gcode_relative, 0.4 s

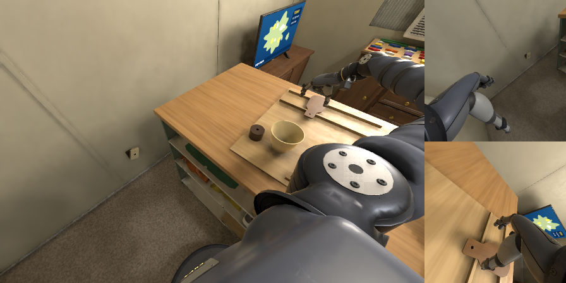R 285 -782 94, 0 -18 -98, 100 3 0, 88, tips 15 -5 124, 24 98 126, 6 98 126, -10 40 66, -21 39 59. L 378 331 250, 0 0 -100, -100 0 0, 96, tips 15 12 123, 21 -106 124, 4 -106 125, -13 -107 122, -28 -104 102. Base. Head -40 50. Camera 109 -49 530, 49 -41 -77, -64 -77 0

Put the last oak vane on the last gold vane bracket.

T1 G91 G1 X-10.2 Y-37.9 Z-33.1 A0.2 B-0.3 C6.1 S88.4
